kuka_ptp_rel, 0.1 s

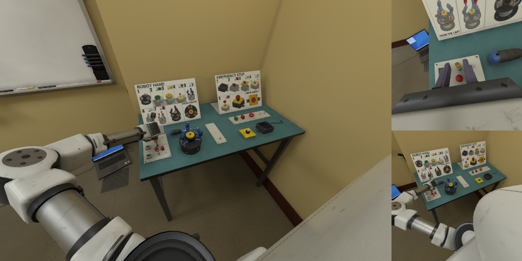R joints -41 105 112 104 -48 -46 97, 896 -69 917, 73 -7 -68, -10 -99 -1, 30. Torso joints 651. Base. Head -26 41. Camera 246 -37 1451, 68 -33 -65, -44 -90 0

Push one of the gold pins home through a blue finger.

PTP_REL {A1 0.17, A2 -0.66, A3 0.22, A4 -0.40, A5 0.92, A6 0.15, A7 -0.32}
GRIP(23.6)
